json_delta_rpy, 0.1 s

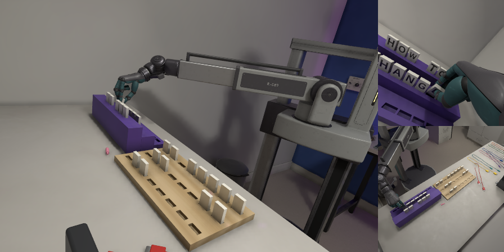R 501 -672 920, 36 0 -93, 87 -37 33, 5, tips 15 37 121, 24 57 122, 6 57 123, -8 29 64, -17 31 56. Base. Camera 1192 92 1200, -81 -49 -33, -56 81 17

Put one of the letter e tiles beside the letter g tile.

{"arm": {"position": {"x": -1.0, "y": -0.6, "z": -1.0}, "grip": 0.00}}
